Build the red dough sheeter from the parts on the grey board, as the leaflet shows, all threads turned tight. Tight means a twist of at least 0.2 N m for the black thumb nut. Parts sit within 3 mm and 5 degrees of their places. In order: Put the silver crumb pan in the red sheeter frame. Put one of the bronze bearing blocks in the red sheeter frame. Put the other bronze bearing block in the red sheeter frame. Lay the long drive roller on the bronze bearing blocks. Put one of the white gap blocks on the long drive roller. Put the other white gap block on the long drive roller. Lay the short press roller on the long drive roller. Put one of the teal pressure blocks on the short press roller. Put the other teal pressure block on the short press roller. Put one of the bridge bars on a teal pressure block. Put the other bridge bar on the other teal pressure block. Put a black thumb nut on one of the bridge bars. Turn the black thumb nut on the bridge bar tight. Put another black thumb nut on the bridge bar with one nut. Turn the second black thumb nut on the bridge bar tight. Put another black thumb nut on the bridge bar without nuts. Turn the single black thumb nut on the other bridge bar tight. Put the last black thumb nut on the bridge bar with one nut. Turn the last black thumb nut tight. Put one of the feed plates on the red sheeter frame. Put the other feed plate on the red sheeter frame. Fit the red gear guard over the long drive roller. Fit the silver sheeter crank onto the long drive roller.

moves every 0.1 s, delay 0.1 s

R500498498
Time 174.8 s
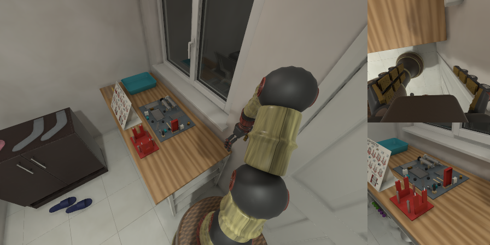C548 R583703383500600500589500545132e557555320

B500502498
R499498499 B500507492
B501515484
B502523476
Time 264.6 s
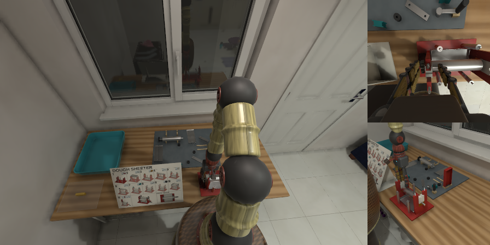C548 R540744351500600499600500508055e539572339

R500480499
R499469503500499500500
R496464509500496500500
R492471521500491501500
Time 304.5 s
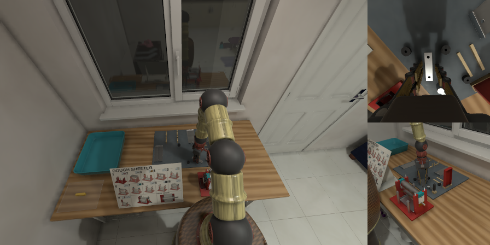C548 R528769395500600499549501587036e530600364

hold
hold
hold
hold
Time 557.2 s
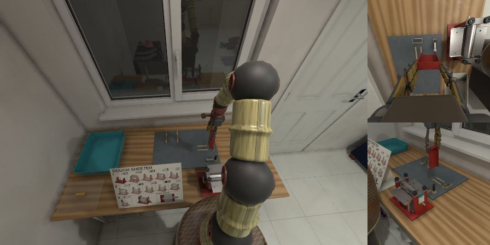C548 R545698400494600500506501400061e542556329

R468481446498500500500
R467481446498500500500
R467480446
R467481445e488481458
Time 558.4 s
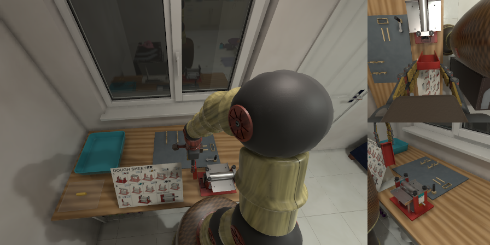C548 R512692345502600498507498400061e530538287

R506524500500500498500
R506521501501500498500
R506519501500500498500
R506518502500500498500
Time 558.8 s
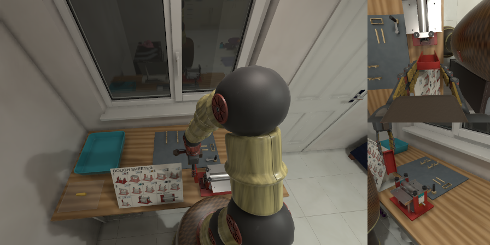C548 R514704345505600496507496400061e525544299

R506518503
R505518504500500498500
R505517504
R506518503500500498500
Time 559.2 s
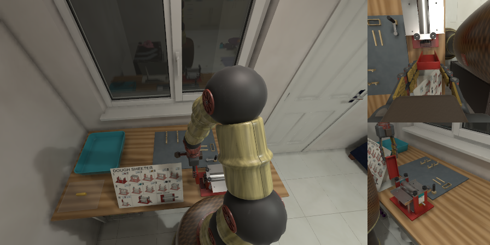C548 R516713346508600495507495400061e523549308

R506518503
R506518502500499498500
R506517503500499498500
R505517504500500498500
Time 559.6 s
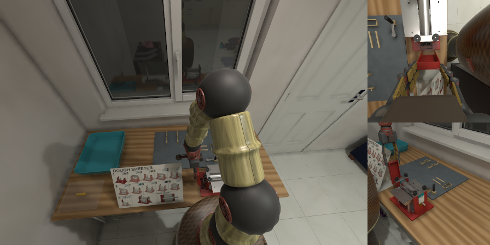C548 R518720348510599495507494400061e521553315

R505518503
R504518502500500499500
R505518501500500499500
R507516501
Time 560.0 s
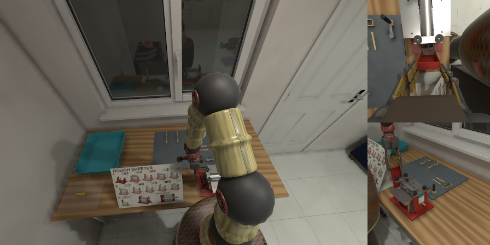C548 R519728349512599494507493400061e520559322

R509515500
R510509500
R508503500
R504499500
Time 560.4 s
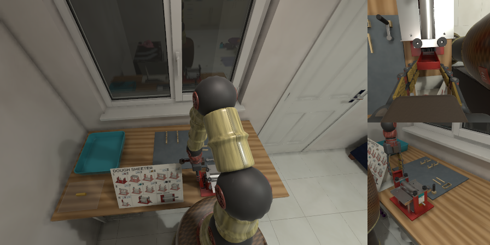C548 R523734349512599494507493400061e521565327

R502498499
hold
hold
hold
hold
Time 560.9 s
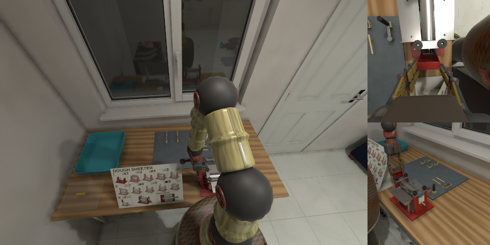C548 R524734350512599494507494400061e521565328

hold
R502499499
hold
hold
hold
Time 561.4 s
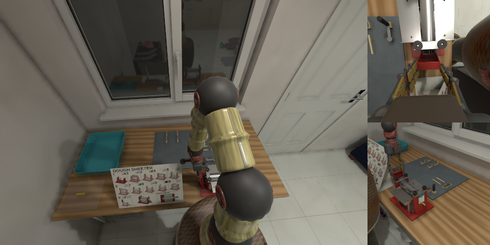C548 R524734350512599494507494400061e521565328

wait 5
R503500499500500499500
R504502499
R503503499500499499500
R502503499
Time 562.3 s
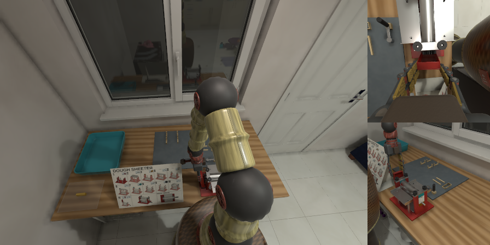C548 R525735350513599494507493400061e521566328

R500502500
R498500501
R497499502
R497499501
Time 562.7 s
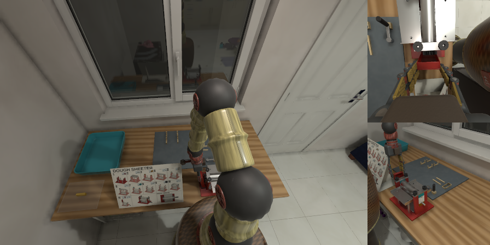C548 R524736350514599494508493401061e521567329

R498500501
hold
R500501500502500501500
R501502499
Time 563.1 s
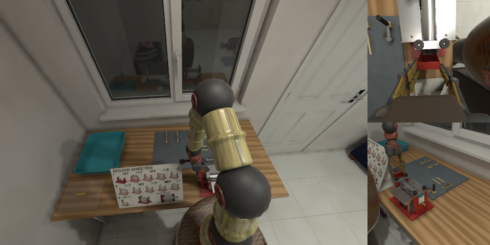C548 R524737350514599493507492401061e520568330

R504502498502500503500
R506501497503500505500
R510500496503500507500
R512498496503500508500
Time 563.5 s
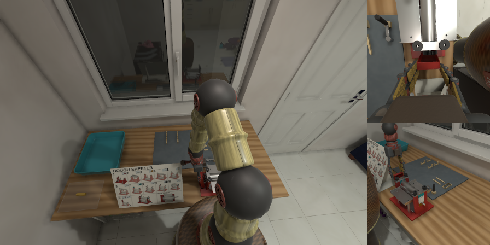C548 R525738350511599496508495400061e522568330

R512497498502500507500
R510498499501500505500
R509500500500500504500
R508501501499500504500
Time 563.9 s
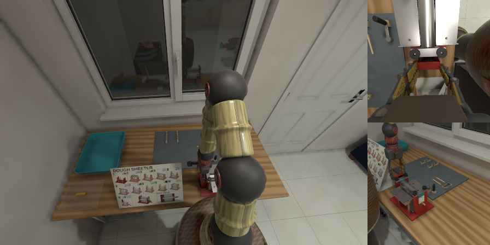C548 R529738349500600500509500400061e530565340

R507500500499500504500
hold
hold
hold
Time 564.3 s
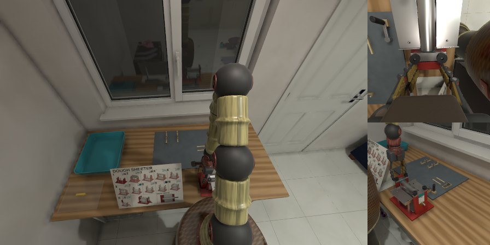C548 R531738348494600499509500400061e535565345

R500499498500500500500
hold
hold
hold
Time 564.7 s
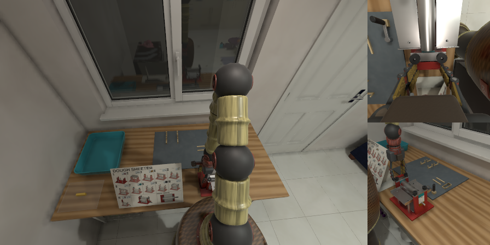C548 R531738348494600499509500400061e536565345

hold
R500499498500500500515
hold
hold
hold
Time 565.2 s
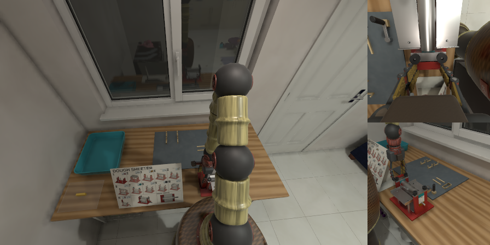C548 R531738348494600499509500400061e535565345

hold
hold
hold
hold
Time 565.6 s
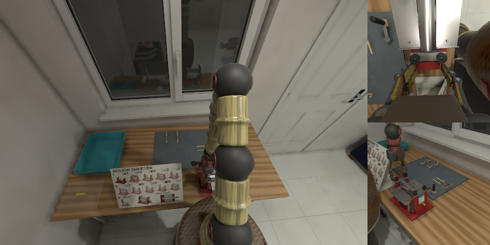C548 R531738348494600499509500400076e535565345

R500498499500500499500
R500495499500500497500
R499492498501501495500
R499490498501501495500
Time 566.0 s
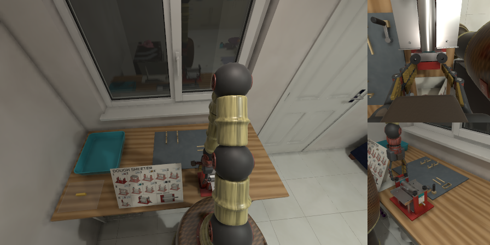C548 R531737348495600499509499400076e534564344

R499490497501500495500
R499491497500499496500
R499492497500500496500
R500480499500500496500
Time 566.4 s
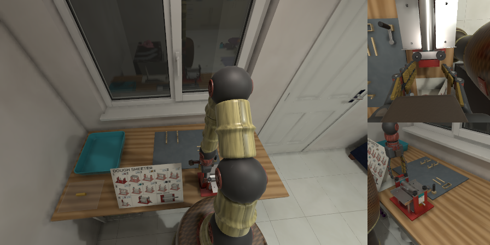C548 R531733349502600500509500400076e531561334

R500461499500500495500
R501457503500500494500
R504469511501500493500
R509487524501501488500
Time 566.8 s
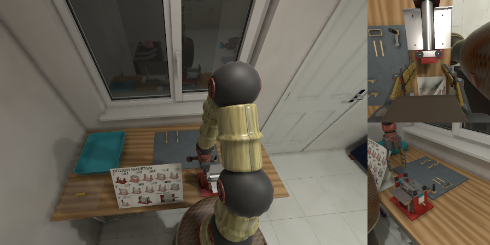C548 R531721349509600501509500400076e528552320

R513503539501501482500
R516512549501501478500
R518515554502501476500
R518516555503501475500
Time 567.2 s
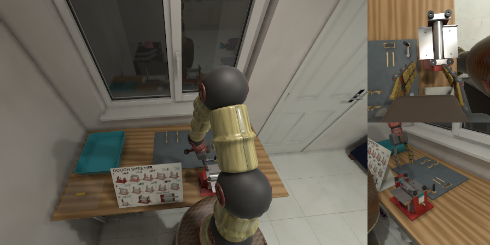C548 R536720365532595501507499400076e522558326

R518517553503501475500
R516525546503501478500
R513537536503500482500
R509548522502499488500
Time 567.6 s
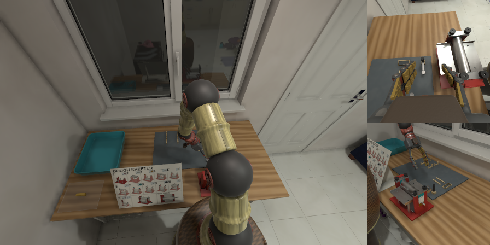C548 R544729387562578501504499400076e513579344

R505554510
R503548501501499498500
R502537498
R501524498
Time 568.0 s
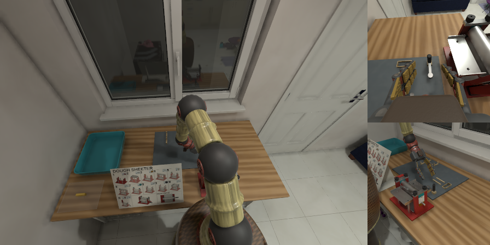C548 R546750393571571502503499400076e508603356

R500513498
R500505498
hold
hold
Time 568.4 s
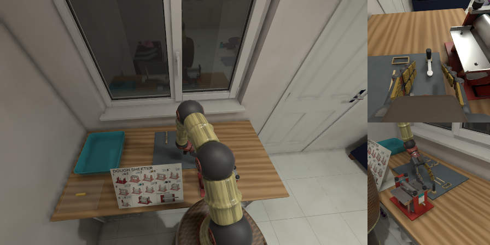C548 R546757393571571502504499400076e507609358

R501501499501500500462
R502509497501499500500
R502518495500498501500
R502522496
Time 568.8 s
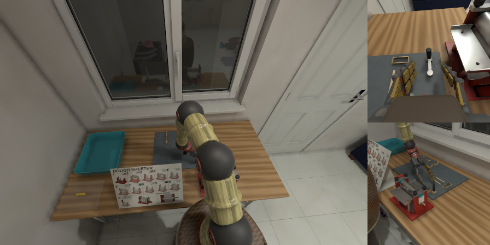C548 R547759393571571503505500400076e507611358

R501519498
R500513499
R500507499
hold
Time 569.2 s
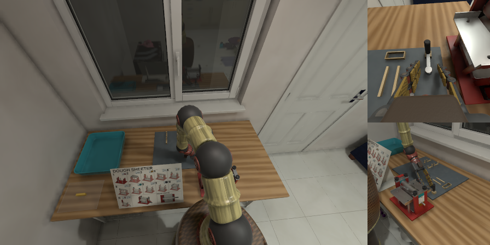C548 R547767392570571504506500400047e507618360

R501499499
hold
R500499499
R500499499
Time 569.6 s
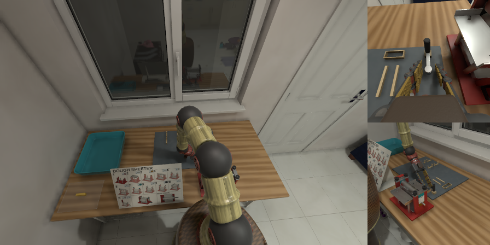C548 R547768392570571504506500400038e507619360

hold
hold
R500499499500500500462
hold
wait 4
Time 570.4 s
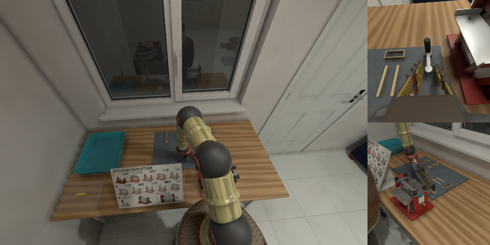C548 R547768392570571504506500400030e507619360

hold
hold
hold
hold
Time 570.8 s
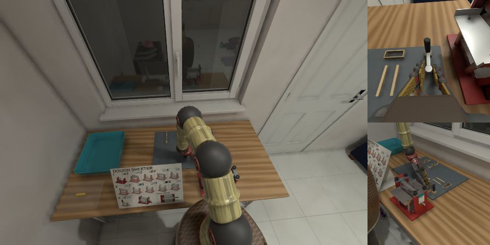C548 R547768392570571504506500400021e507619360

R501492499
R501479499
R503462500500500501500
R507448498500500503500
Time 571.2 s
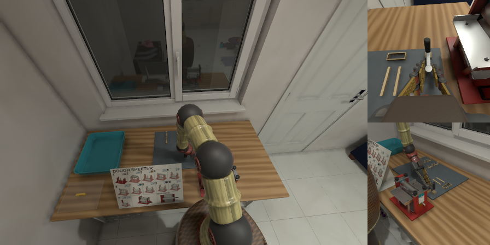C548 R547763392570571504506500400021e507615359

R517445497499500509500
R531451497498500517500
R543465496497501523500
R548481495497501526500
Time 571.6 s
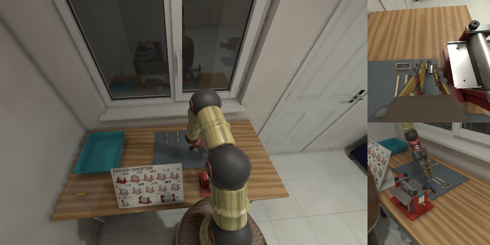C548 R557742391556583504507500400022e520591351

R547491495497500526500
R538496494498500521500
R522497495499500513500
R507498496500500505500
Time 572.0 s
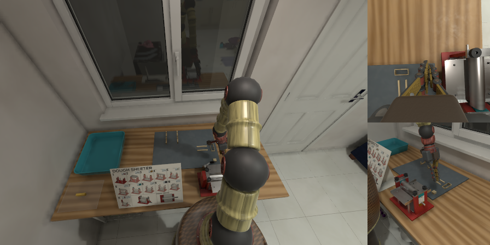C548 R572739389524597501507499400000e546577346

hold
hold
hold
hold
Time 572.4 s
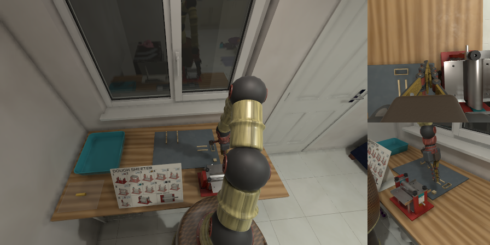C548 R573739388522597501507500400000e550576346

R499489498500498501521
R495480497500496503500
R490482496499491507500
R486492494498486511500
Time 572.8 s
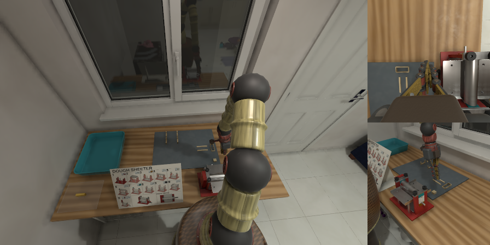C548 R572734388519598502511500401000e550572344

R485499494498484513500
R486501494498484513500
R486501494497484513500
R483502493496482514500
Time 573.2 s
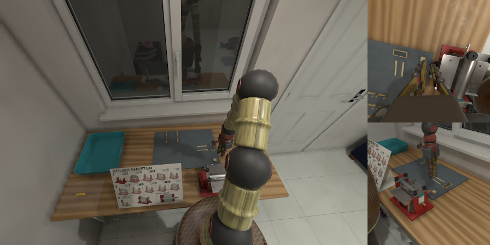C548 R565734385499600501537501407021e555569343

R479502491495479517500
R478506491494479517500
R482513493495483513500
R488520494497489508500
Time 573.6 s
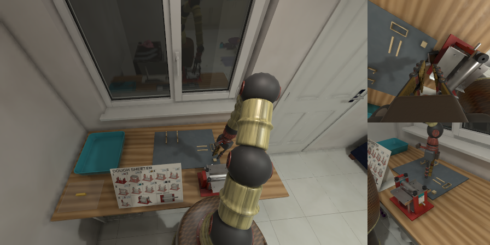C548 R558736383480598491559504419021e558573346

R493522495498495504500
R497519496
R498512497
R499504499501500500500
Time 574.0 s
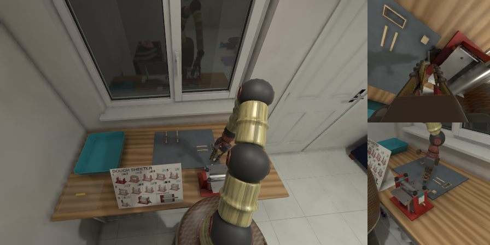C548 R555745381476596486564505424021e560582351

R499500499
hold
hold
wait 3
R499498498
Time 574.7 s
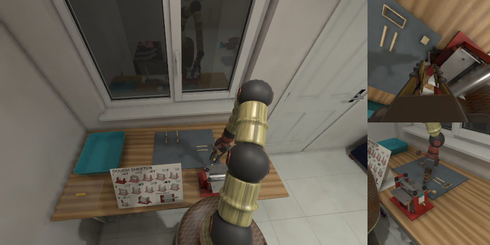C548 R555746382476596487564506424021e560583352

hold
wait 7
R499509500500499499500
R499521501499499498500
R498528501498499498500
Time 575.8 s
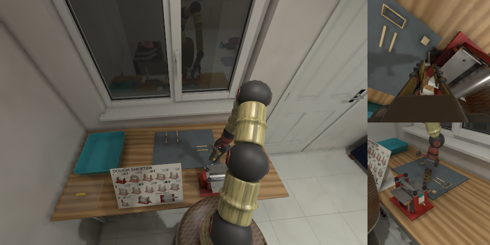C548 R555749382477596487565505424021e560584354

R498529501499499498500
R496528497
R495524495500500499500
R494520495
